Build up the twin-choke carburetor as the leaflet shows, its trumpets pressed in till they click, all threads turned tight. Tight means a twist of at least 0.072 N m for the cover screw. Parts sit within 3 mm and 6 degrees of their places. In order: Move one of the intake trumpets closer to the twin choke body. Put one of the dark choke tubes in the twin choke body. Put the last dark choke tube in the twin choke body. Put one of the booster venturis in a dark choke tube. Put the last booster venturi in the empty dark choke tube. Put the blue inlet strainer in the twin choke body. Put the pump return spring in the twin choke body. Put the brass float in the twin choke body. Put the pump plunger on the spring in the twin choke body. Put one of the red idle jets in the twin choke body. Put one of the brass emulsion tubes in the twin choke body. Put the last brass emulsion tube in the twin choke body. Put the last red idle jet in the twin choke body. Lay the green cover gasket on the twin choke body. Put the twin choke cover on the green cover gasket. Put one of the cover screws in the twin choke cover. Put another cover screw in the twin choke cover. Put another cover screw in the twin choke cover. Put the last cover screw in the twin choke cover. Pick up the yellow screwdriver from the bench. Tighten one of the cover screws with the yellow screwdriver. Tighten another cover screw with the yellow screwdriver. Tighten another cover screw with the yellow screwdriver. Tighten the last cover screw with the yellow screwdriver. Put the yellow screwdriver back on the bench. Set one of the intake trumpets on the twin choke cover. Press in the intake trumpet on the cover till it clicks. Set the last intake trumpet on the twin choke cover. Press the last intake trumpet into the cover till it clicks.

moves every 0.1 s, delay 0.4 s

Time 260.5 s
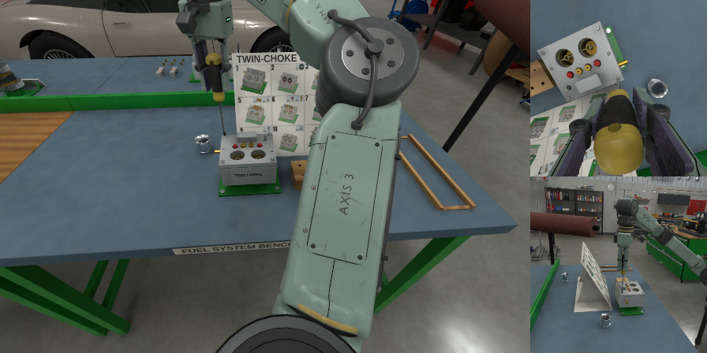C545 R472552380500600500413500550031e528526318 E513545

R500501499500559500500
R500501500499554500500e500501501
R500501500500535500500
hold
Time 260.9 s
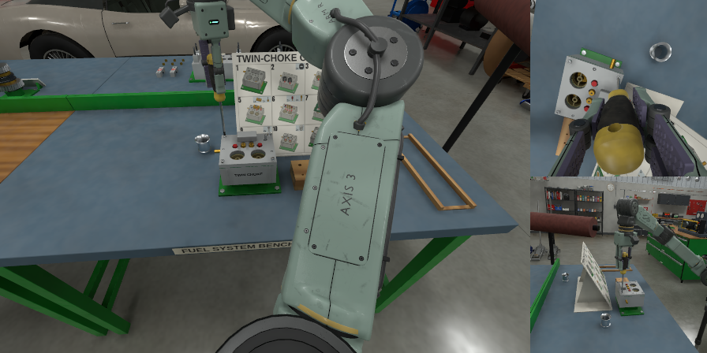C545 R473552380500600500482500598031e528526318 E513545

R500501500500502500500
hold
hold
R500497500
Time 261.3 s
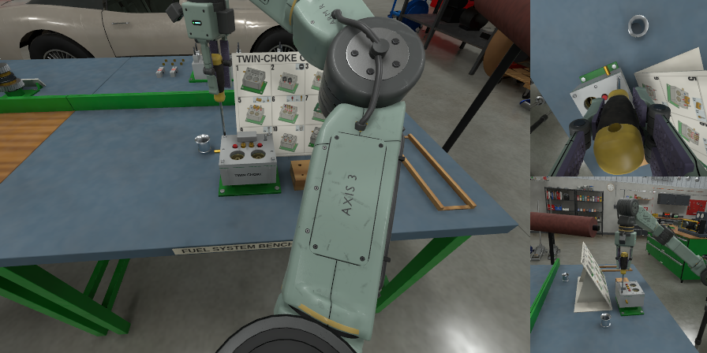C545 R473552380500600500533500594031e528526318 E513545

R500494500500496500500
R500495500500476500500
R500498500500454500500
R499500501500444500500
R499500501500442500500e497508507
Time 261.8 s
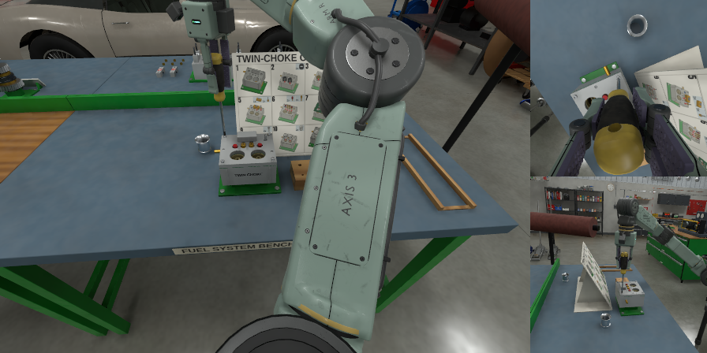C545 R473551380500600500532500595031e528526317 E513545

R499499501500441500500e497503503
R500499500500442499500e498500501
R499500500500442500500e499500500
R499500500500443500500e499500500
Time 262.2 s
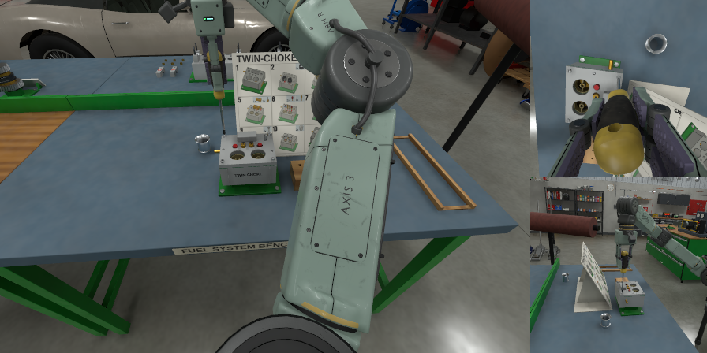C545 R473551380500600500458500591031e527530321 E513545

R499500500500442500500e499500500
R499499500500441500500e500500500
R499500500500441500500e500500500
R499500500500443500500e501501500
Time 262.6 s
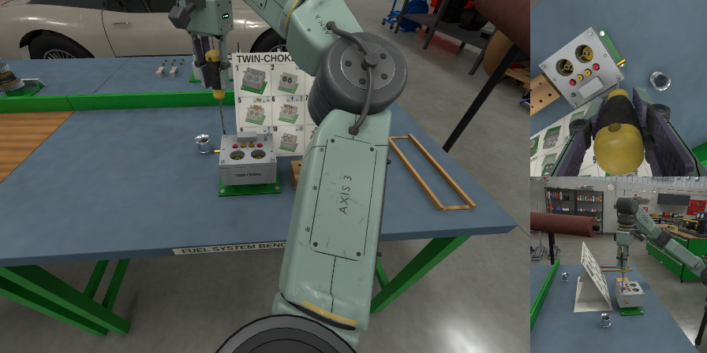C545 R472551380500600500404500528031e527530321 E513545

R499500499500442500500e501501500
R500500499500442500500e501500500
R500500499500442500500e501500499
R500499499500442500500e500500500
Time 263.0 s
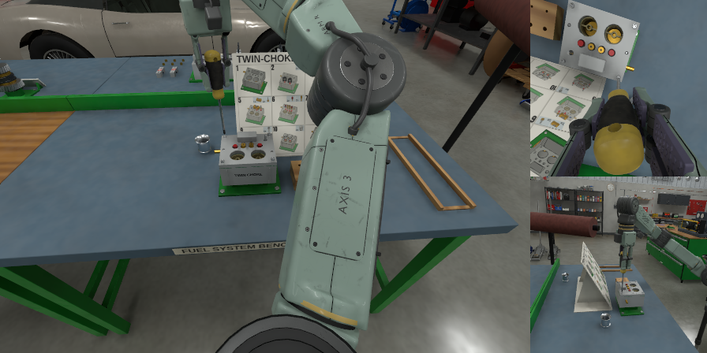C545 R472551380500600500417500445031e527531321 E513545

R500499499500442500500e501501500
R500500499500442500500e501500500
R501500499500442500500e502500499
R501500499500442500500e502500499
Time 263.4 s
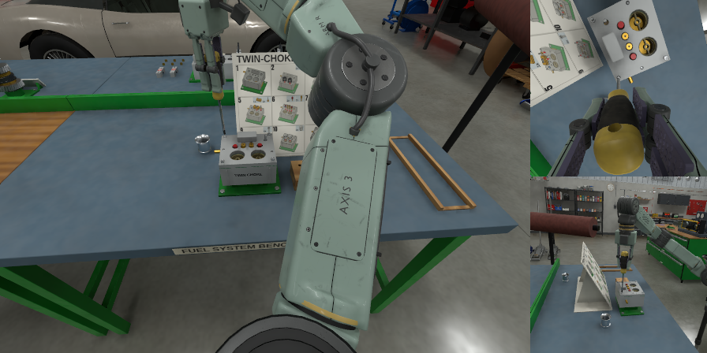C545 R472551379500600500488500401031e527531321 E513545

R501499500500442500500e501500500
R501500500500446500500e501500500
R500503500500465500500
R500507500500491500500
